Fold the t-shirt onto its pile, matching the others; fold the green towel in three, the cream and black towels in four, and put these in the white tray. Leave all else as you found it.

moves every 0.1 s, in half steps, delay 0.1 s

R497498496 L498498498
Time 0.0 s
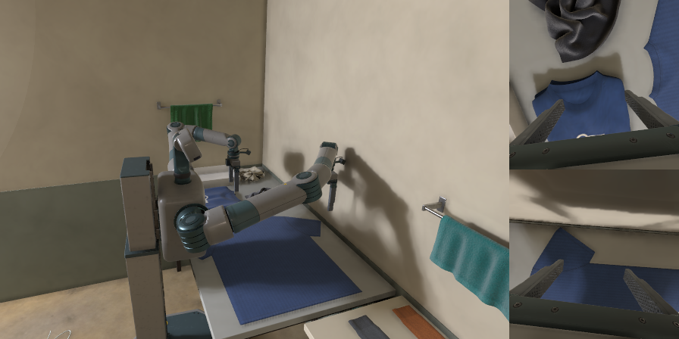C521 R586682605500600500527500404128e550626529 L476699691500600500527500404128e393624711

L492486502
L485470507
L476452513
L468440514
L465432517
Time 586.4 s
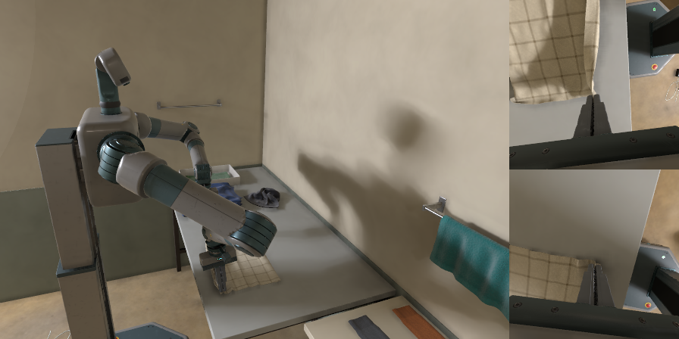C521 R474725506509600503407510465003e500619437 L445708601500600500407500464003e415616676

hold
hold
R500496498500500500522
R500490500500500500530
R498476498
R496462499500500500509
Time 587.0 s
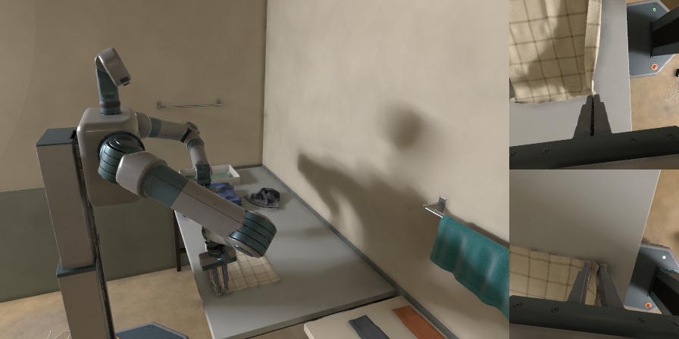C521 R474725506510599503407510465033e500618436 L445708601500600500407500464003e415616676

R493448497
R491440498500500500505
R489440498
R489444498500500500504e507468497
R490452500e508472498
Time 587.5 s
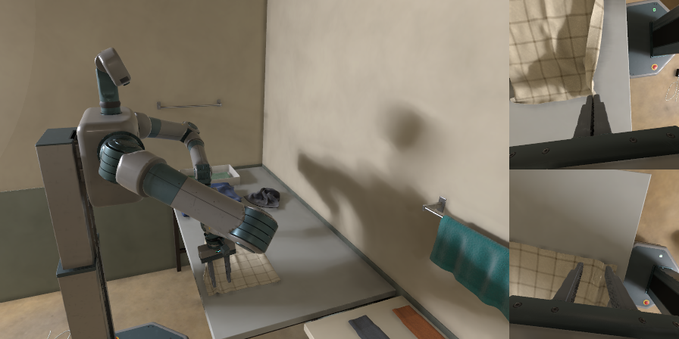C521 R473714506509599503407510465050e500613434 L445708601500600500407500464003e415616676

R492460500e506476501
R494474499e504484501
hold
hold
hold
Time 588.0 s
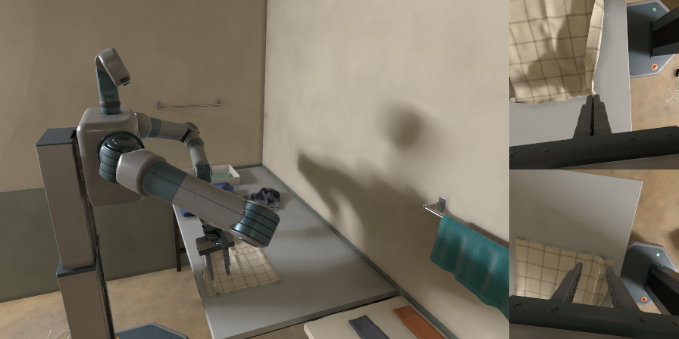C521 R472708506509599503407510465051e501609434 L445708601500600500407500464003e415615676

hold
R487506496500500500497
R475512495500500500494
R462524491
R457532488500500502496
R457542488
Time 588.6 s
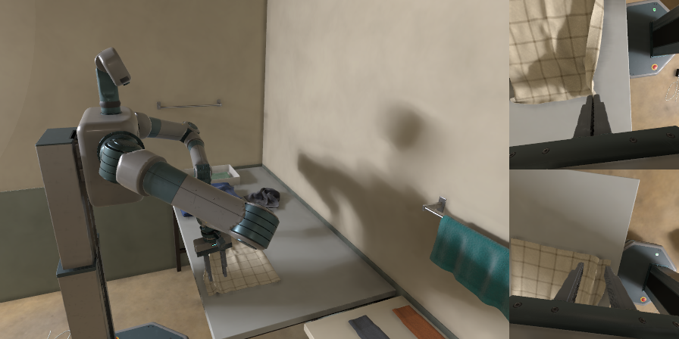C521 R469710505509600503407510465045e501612434 L445708601500600500407500464003e415615676

R461550489
R470556492e489542508
R477556494
R485552497
R489544498
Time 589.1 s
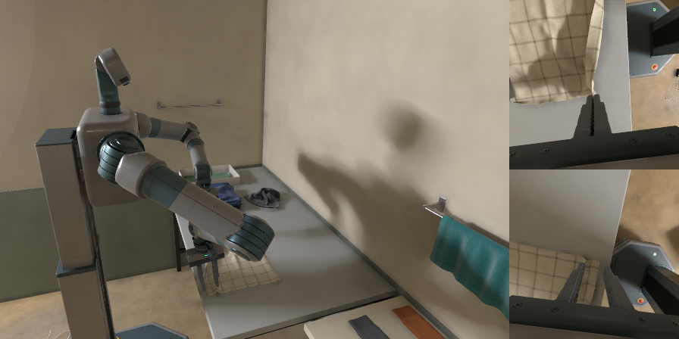C521 R462720503508600503407509465041e498621435 L445708601500600500407500464003e415616676

R496530499
hold
hold
hold
hold
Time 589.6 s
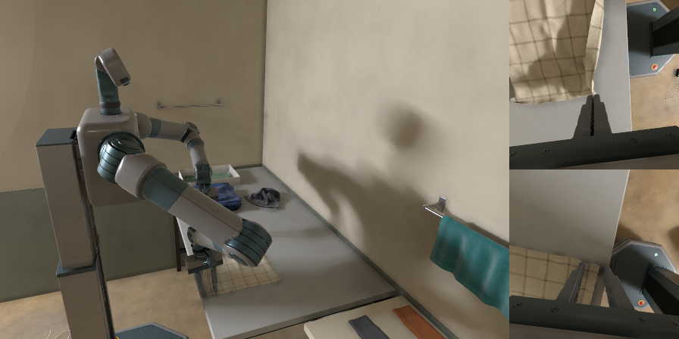C521 R461726503508600503407509465041e497625435 L445708601500600500407500464003e415616676

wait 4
R498500498
hold
R498502498
R498502500
R500502500500500500494
R502500502
R505500503500500500489
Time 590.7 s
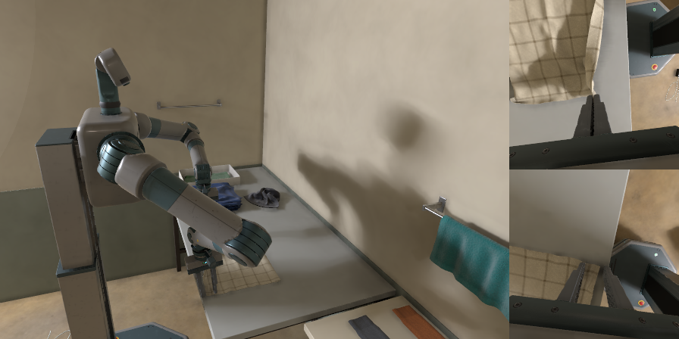C521 R461726503508600503407509465035e497625435 L445708601500600500407500464003e415616676

R507500503
R507498503500500500490
R507498503500500500490
R505500503500500500497
R504500501
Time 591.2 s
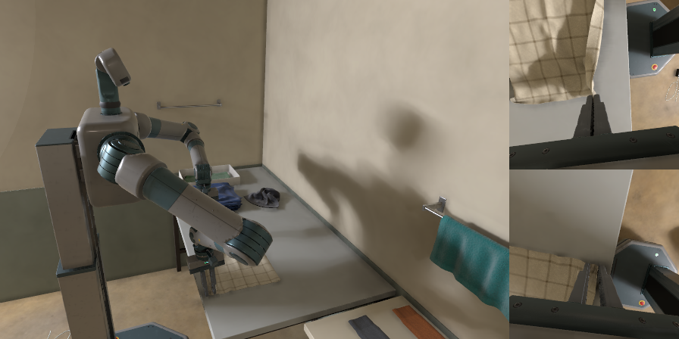C521 R462727504508600503407509465018e497624436 L445708601500600500407500464003e415616676

R504500501500500500493
R507500503
R507502503500500500495
R507500503
hold
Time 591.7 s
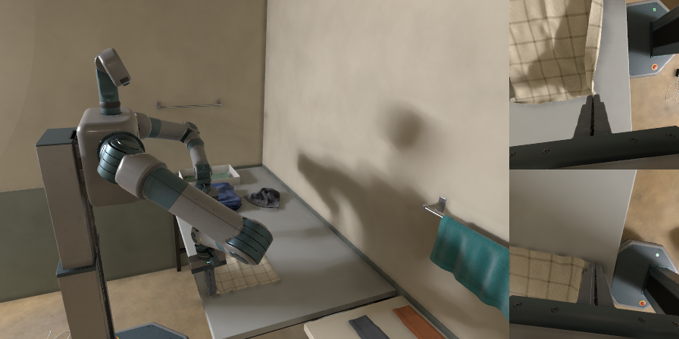C521 R464727504508600503407508465002e497624436 L445708601500600500407500464003e415616676

hold
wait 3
R502490502500500498500 L500500500
R507478503
R511466504502500498500 L500498500
R513462504502500498500 L500498500
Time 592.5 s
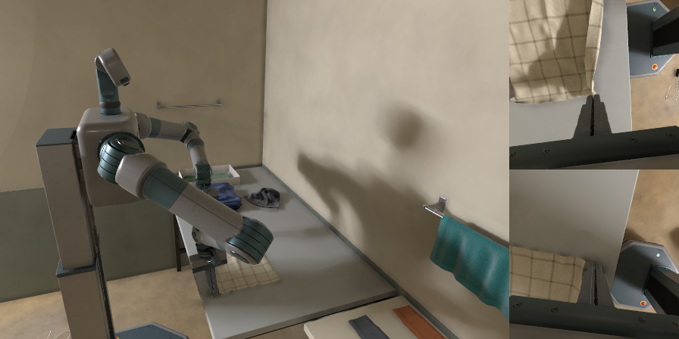C521 R465726505508600503407509465002e498623436 L446708601500600500407500464003e415616676

R515460503 L502496502
R517458505 L502496502
R522456506 L505496503
R526456507498500502500e517454505 L507496503
R529452511497500505500 L509494502
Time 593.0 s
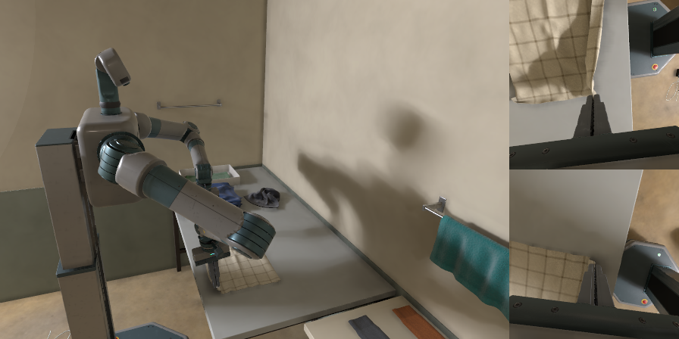C521 R468718505509599504407510465002e499618434 L446708601500600500407500464003e415615676

R535450514496500509500 L511492504
R541450514496500509500 L513492506e510484498
R548452515496500511500 L518492507e510484498
R554458516494500513500 L522494510
R559466519495500515500 L527496511500498502500
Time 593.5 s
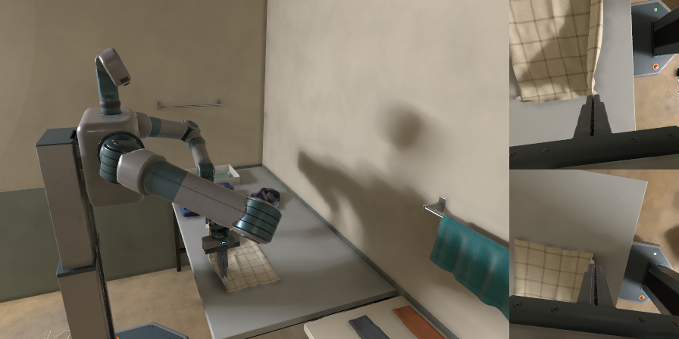C521 R476709508504600501407505464002e503607436 L449707602500600500406500465003e417613676

R563472522493500518500 L533496514499498504500
R568476526492500520500 L540498517499500504500
R570480525492500522500 L547500520497500507500
R570484527492500524500 L549502521497500507500
R568494524492500524500e517486548 L551506521
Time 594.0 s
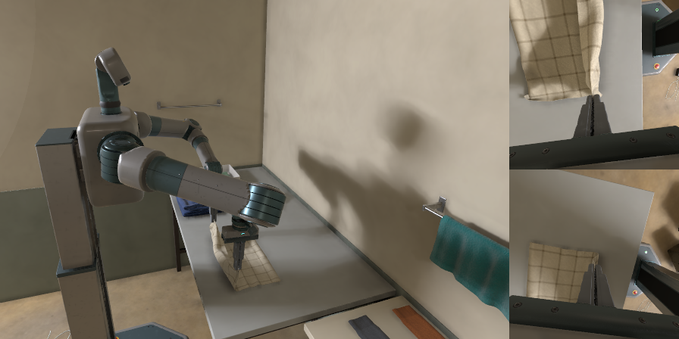C521 R489703512492600496407491465002e506598440 L456707605497600499407497464003e419611676

R565504522492500524500 L548510519499500504500
R561516521492500522500 L548518517
R557526522492500522500 L546524518498500502500
R553532520492500520500 L544526516498500502500
R550532517492500520500 L540526517498500502500
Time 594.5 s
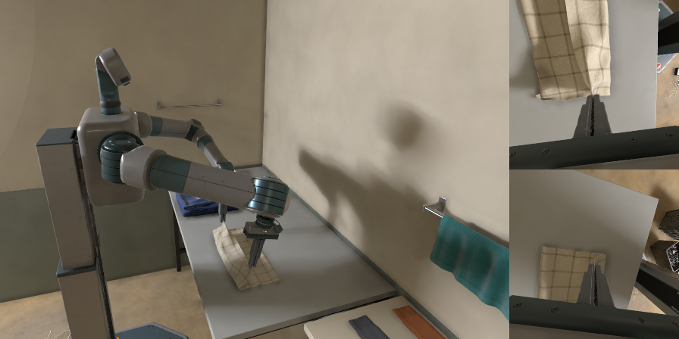C521 R502705517475596490410473466002e509598450 L466710609494600498407493464003e422611673

R544530516493500518500 L535524514
R541528514495500515500 L531522512
R535526514495500515500 L529520511500500500500
R535524512494500513500 L524518510
R531522510496500511500 L522516508
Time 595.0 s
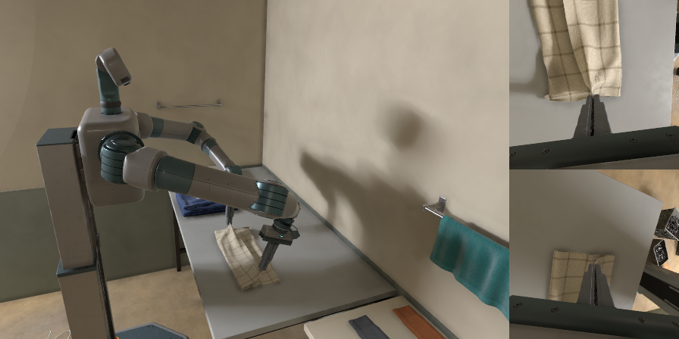C521 R513712521461591485415459467002e510607464 L474715613492600497407492464003e425614670

R529520511496500511500 L520516508
R526520509496500509500 L518514507e516504487
R524520508496500509500 L515512505
L511508504
hold
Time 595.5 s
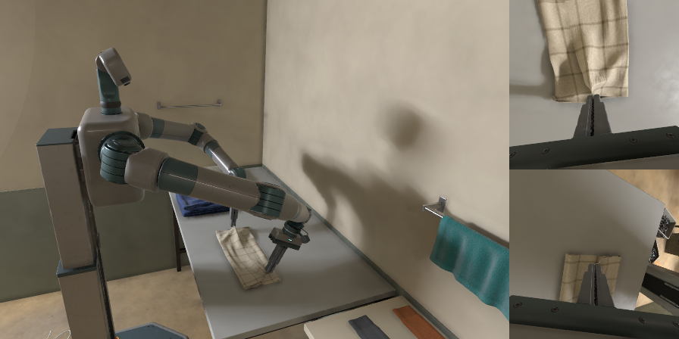C521 R518716523455588483418452469002e509612472 L478718614492600497407492464003e427615669

hold
R500498498
hold
hold
hold
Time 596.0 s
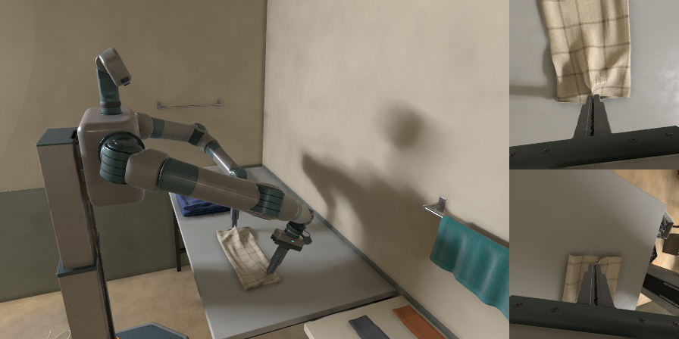C521 R519717523454587482419451469002e509613474 L479719614492600497407492464003e427615668

hold
R505504503 L504502501
R513508506 L511504504500500502500
R524514510502500498500 L520510508
R531520512 L527512511
R537522513503500493500 L531516512
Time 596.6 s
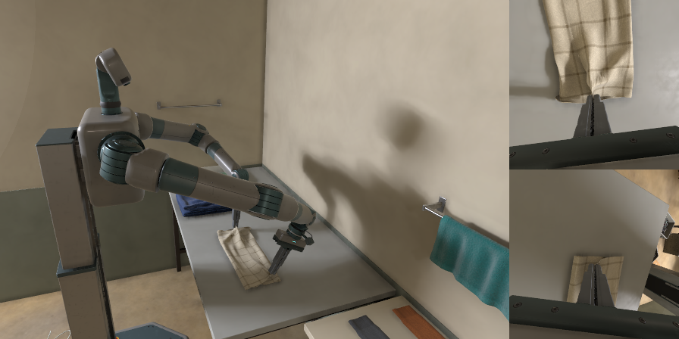C521 R523719524455587483418451469002e508616478 L482721616491600497407491464003e429616667

R537524513503500493500 L533516514
R535520512502500491500 L531514512
R528516509 L525510512
R517510505 L516506507
R507504503502500498500
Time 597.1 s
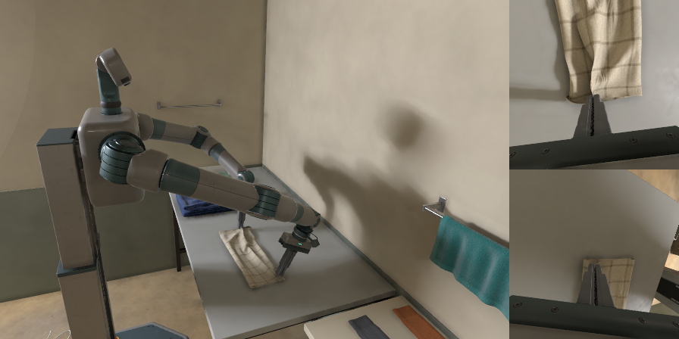C521 R529723527458589484417455468002e507619484 L488723618491600497407491464003e431617664

hold
hold
hold
R500494498 L498496498
R499488496 L498492500
R499482496500500498500 L498486500
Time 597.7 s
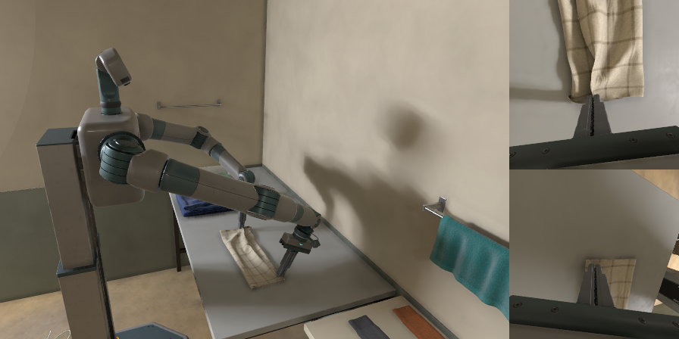C521 R530724527458590484416456468002e507619484 L488724618492600497407491464003e431618664

R499478494 L498482500498500498500
R501476494 L498478502
R503476495 L499478504
R504478497 L501480506
R504482499 L503484506500500502500
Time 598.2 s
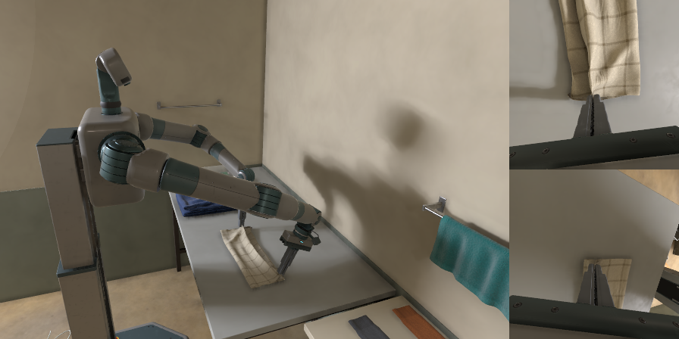C521 R531720526459590484416456468002e508616482 L488721619492600496407492465003e430616665

hold
hold
hold
hold
hold
R498504498 L498504498
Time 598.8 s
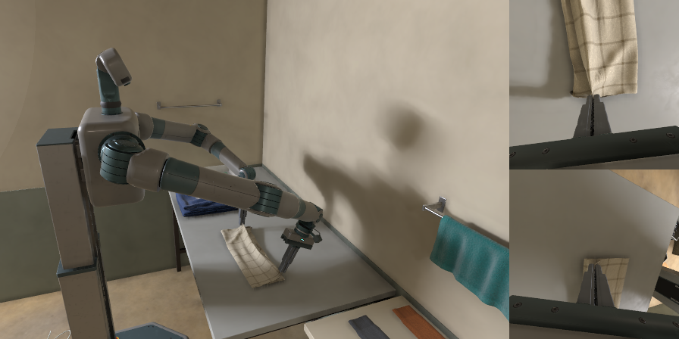C521 R531718526459590484416456468002e508615482 L489719619491600497407491465003e431615665

R500510500 L498510498
R502520502 L498516498
R503524504502498498500 L498520498502500498500
R503524504 L497520496
R502520502501500496500 L497516496
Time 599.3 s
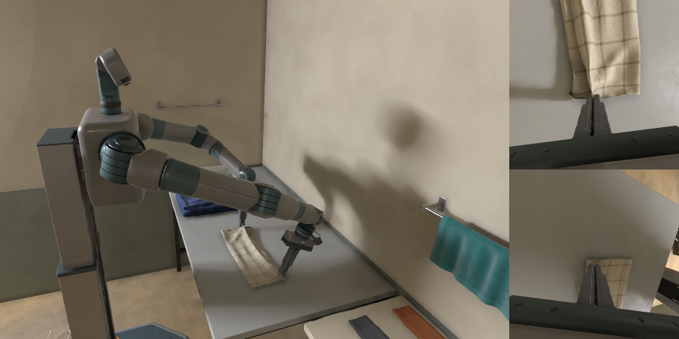C521 R532721527459590484416456468002e507617484 L489722619492600497407491464003e431616665

L497510496
R500506500
hold
hold
hold
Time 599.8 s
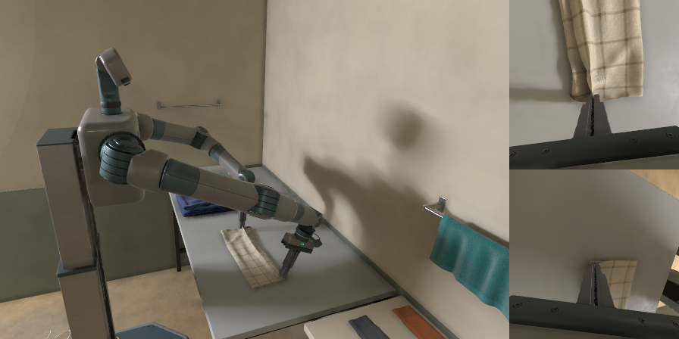C521 R533724527461591485415458468002e506619485 L489724619492600497407492465003e431618664

R502494502502500498514 L509498502500500502524
R507490505503500493523 L518496507500500502538
R513478506506500487500 L522488508500500500500e516492489
R517466505506500480506 L520476508501500496507e513484495
R513450506510500478500 L511458506
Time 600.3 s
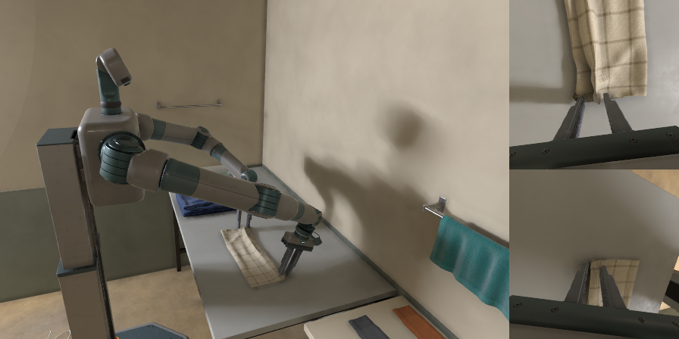C521 R534722528465593486414462467031e507618483 L491723620492600497407491465042e432618663

R507438505510500476505e517432438 L505442505503500493500
R499430504512500475500e516428436 L499430504503498493500
R495426505510502476504 L495424505503496493500
R493426505508506478500 L493424505503492493500
R491428506506508480500 L489428504501490496500
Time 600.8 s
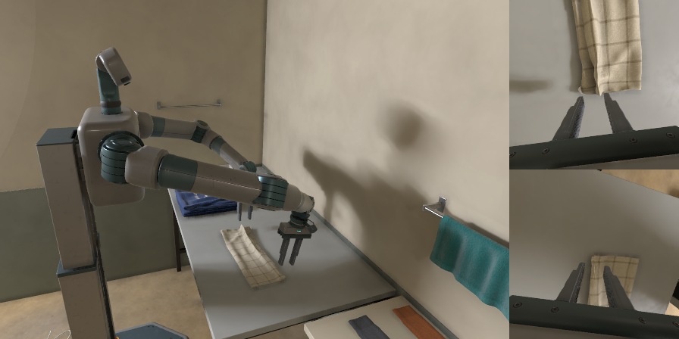C521 R536708529483598493408481466040e511601468 L492710621497600499407497463042e430609668

R489436504505508485500 L487436505501488496500
R487442505506508487504 L486444503502488498500
R489450504504506489500 L488450502502490498500
R489458504504504491500 L488458502502492498500
R492472502503504493500 L490472502
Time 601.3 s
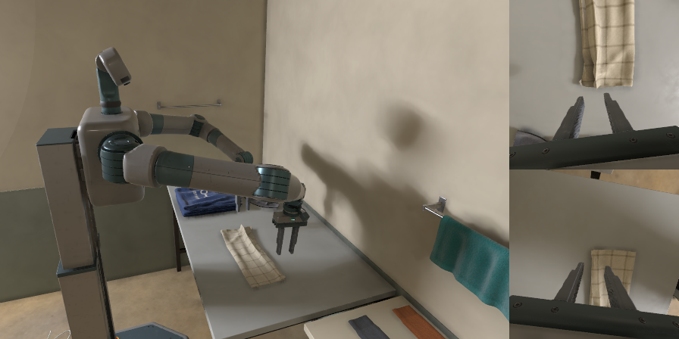C521 R534698530492600497405491470044e511593461 L490699622499600500410499456042e428604671

hold
L496494499
R496496501500500500500
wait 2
R498498498
hold
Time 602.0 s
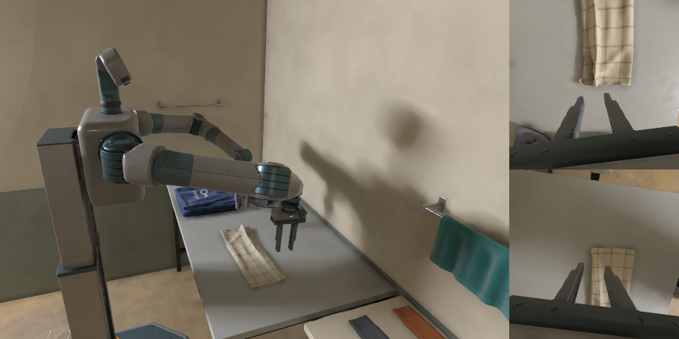C521 R533696531494600498405493471044e511591459 L490697622500600500411500455042e426602673

R493496505500496500500 L495496505498500500500
R485492519500490500500 L488492512496500499500
R478488533500484498500 L484488521493502497500
R471484542502480498500 L479486526493502497500
R468484547502476498500 L477484531493502497500
R466484547502474498500e504490540 L476484533493502495500e461488528
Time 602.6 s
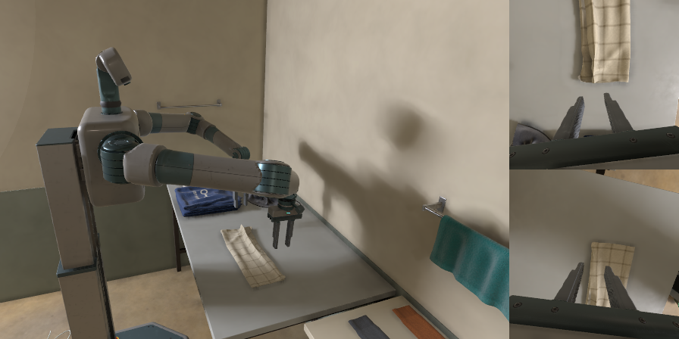C521 R529694537495600498408494461044e512590463 L487695626501600497410499456042e421602677

R463486552502472498500 L474482534491504496500
R461484554502470498500 L472482534491504496500
R458484559502468498500 L471480538489504496500
R455484564504466497500 L469480541489504496500
R454486568504464497500 L467482543489504494500
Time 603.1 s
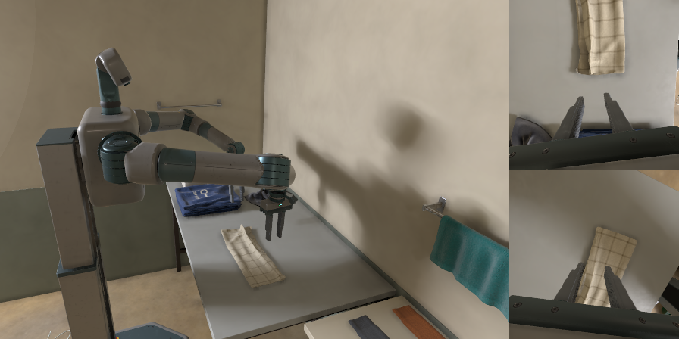C521 R523691547497600498417496444044e512588470 L482692633503600491409499458042e412599682

R450488571504462497500 L466484543487504494500
R447492575503460495500 L464486546487504494503
R446494578503456495500 L462490546487504494500
R442498578502454498500e493502581 L460492548487504494503
R440500579502452500500 L457496551489502496500
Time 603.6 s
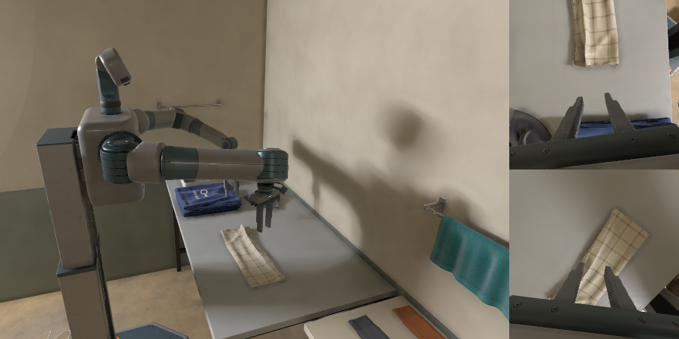C521 R513690562499600499435499424044e512588482 L475690642507598482408499461047e398598688

R440504579502452500500 L454496556491502496503
R439508577502450500500 L452498558491502496500
R439510577500450500500 L450498558491502496500
R437514575500450500500 L452498556491502496500
R439518573500452500500 L453498554491502496505
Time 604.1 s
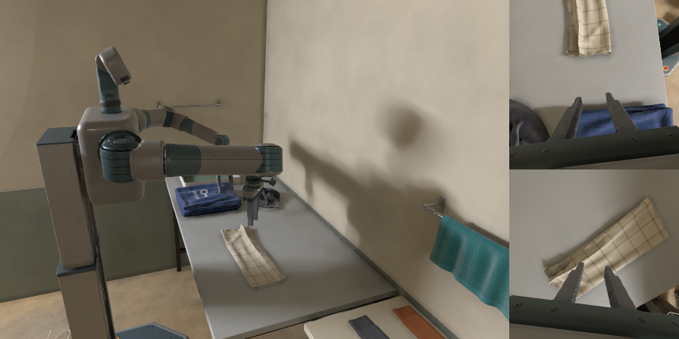C521 R501691578500600499465499406044e510589498 L466690654510596475407499462051e383598692

R440520570502452500500 L456498547491502496500
R444522570502454500500 L461498542491502496500
R446522567502456500500 L468496537491502496500
R449524565500458500500 L473498530491502496504
R453526564500460500500 L479498520
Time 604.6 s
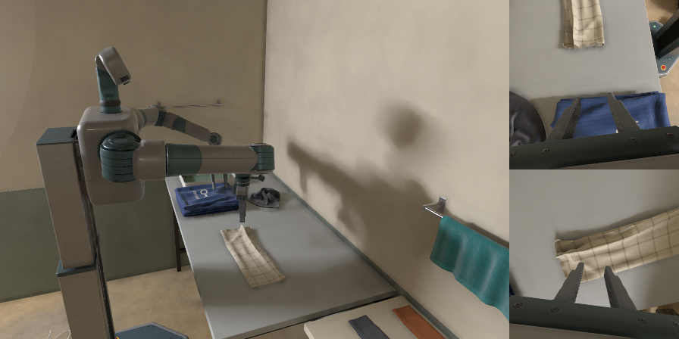C521 R490696592500600499497499400044e505594514 L458690663512594468407500464059e371597694

R459528561500462500500 L487498515493500497500
R460532557500468500500 L492496510
R463536554500472500500 L495496505
R467542551500476500500 L496496503
R468548547500478498500 L496498503
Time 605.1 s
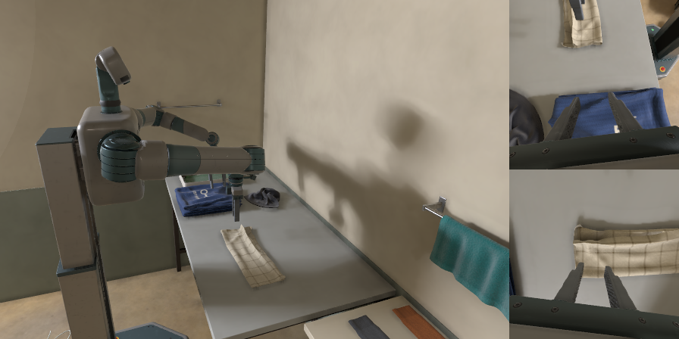C521 R481703606500600498522499402044e496602530 L456690666513593465407500464060e367597694

R472552544500480498500
R473554542500482498500 L496498501
R475554541498484498500
R480544532500486498500
hold
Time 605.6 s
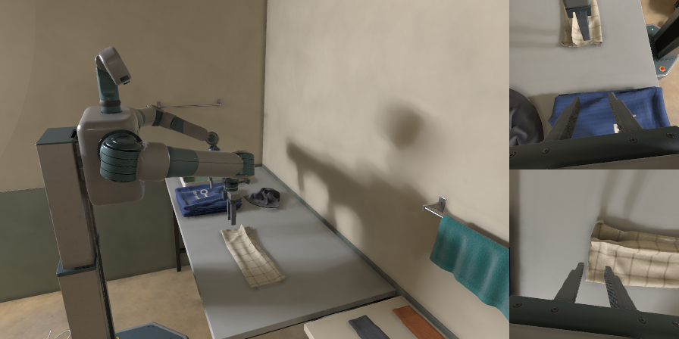C521 R476713614500600497533497406044e489609538 L456690667513593465407500464060e367597694

R493510507
R498502500
R498500498500500500500
hold
hold
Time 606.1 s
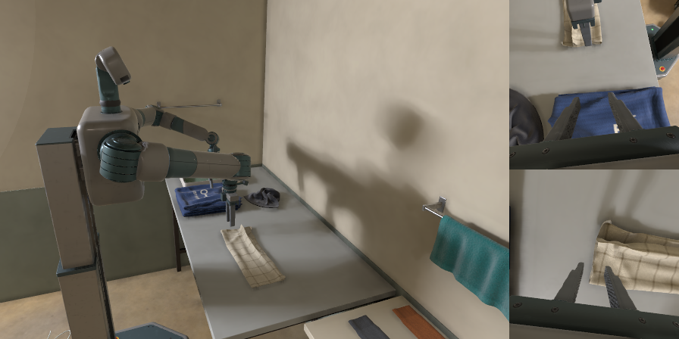C521 R475716616501600497536497407044e486611541 L456690667513593465407500464060e367597694

hold
R501508496502500502500
R503520495504500501500
R505534495507500503500
R503542495509500502500
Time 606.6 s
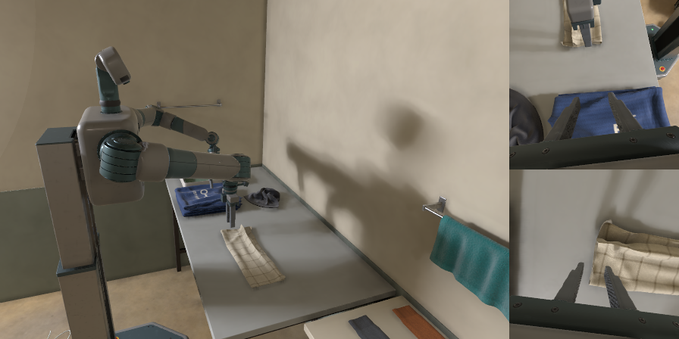C521 R476718616500600498536498407044e485613541 L456690667513593465407500464060e367597694

R503544495
R501538494
R499526496
hold
hold
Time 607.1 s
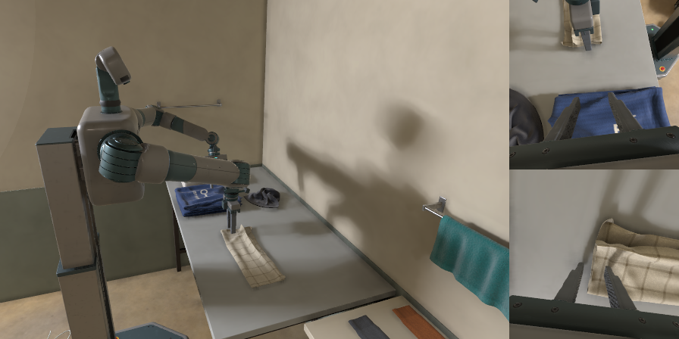C521 R476726615499600501536502407044e485618539 L456690667513593465407500464060e367597694

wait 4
R499496496
hold
hold
hold
R500498498
R500500498
hold
R497502496
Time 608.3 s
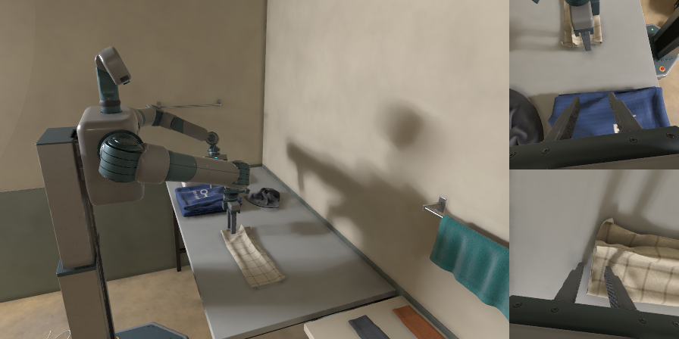C521 R476726615499600501536502407044e485619539 L456690667513593465407500464060e367597694

R499502496
R499504496
R500504498
hold
R499504496500500500492 L500498498
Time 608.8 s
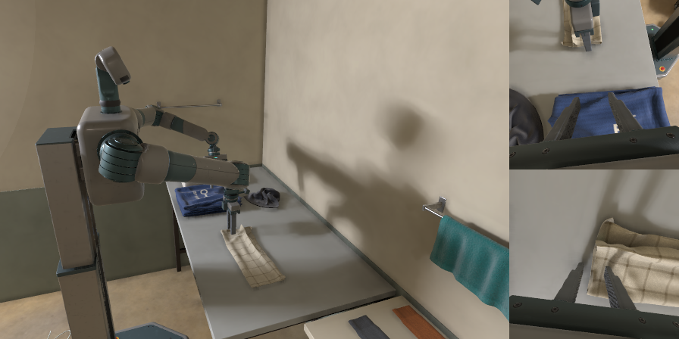C521 R476727615499600501536502407044e484619539 L456690667513593465407500464060e367597694

hold
R501502494502500500493
R500502492
R502502489502500502494
R502502487
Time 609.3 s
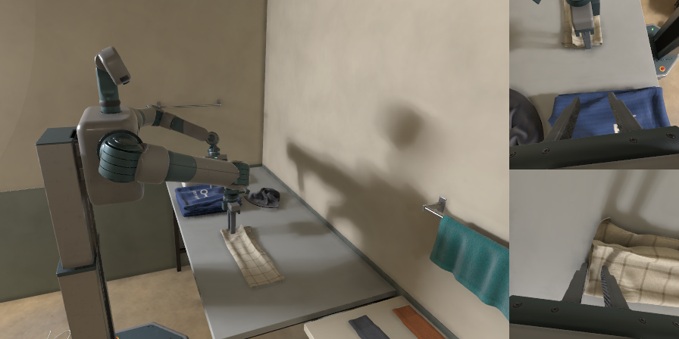C521 R477727614500600501536501407024e484619539 L456690667513593465407500464060e367597694

R502502489500500500490
R502502487500500500490
R502502489500500500497
R502502487
R502502487500500500494
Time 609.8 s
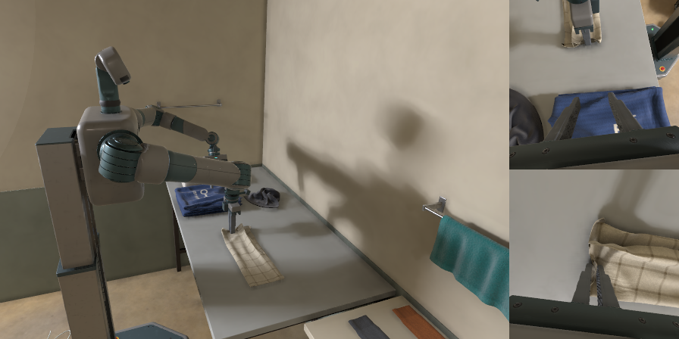C521 R477727613499600502536502407012e486619537 L456690667513593465407500464060e367597694

R504502487500500500494
R504504487
R502502489
hold
R500502492
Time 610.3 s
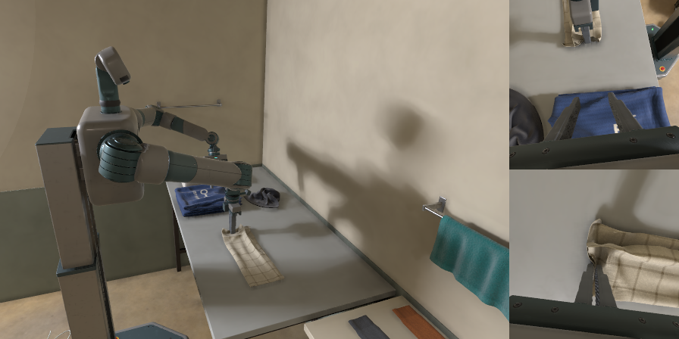C521 R478726612499600502536502407006e487618536 L456690667513593465407500464060e367597694

R501502494500500500490
hold
R499502496
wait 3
R500486492495500497500
R503474485491500496500
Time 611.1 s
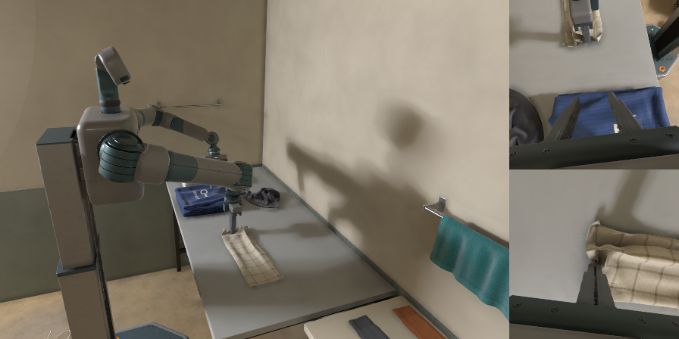C521 R478727611499600502536502407003e487618535 L456690667513593465407500464060e367597694

R505462483487502494500
R506456478485502495500
R506454477484500493500
R507452474484500493500
R509450472487500494500
